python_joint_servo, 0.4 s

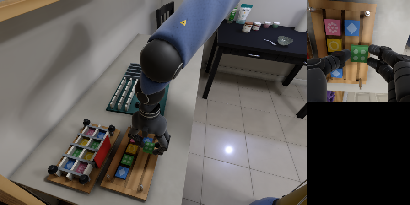R joints 25 121 -56 111 -54 16 -16, 342 -837 89, 0 0 -100, -37 93 0, 34, tips 0 -27 177, 15 29 178, -15 29 178. Torso joints 623. Base. Camera 598 -643 623, -58 -41 -70, -60 80 3
arm.servo_j([0.428, 2.107, -0.973, 1.943, -0.950, 0.277, -0.272])
arm.gripper.move(0.034)
arm.move_thumb(0.000, -0.027, 0.177)
arm.move_index(0.015, 0.029, 0.178)
arm.move_middle(-0.015, 0.029, 0.178)
torso.move(0.623)
base.move(0.000, 0.000, 0.000)

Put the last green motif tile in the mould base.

arm.servo_j([0.424, 2.103, -0.974, 1.942, -0.951, 0.273, -0.272])
arm.gripper.move(0.019)
arm.move_thumb(0.000, -0.018, 0.174)
arm.move_index(0.015, 0.021, 0.176)
arm.move_middle(-0.015, 0.021, 0.176)
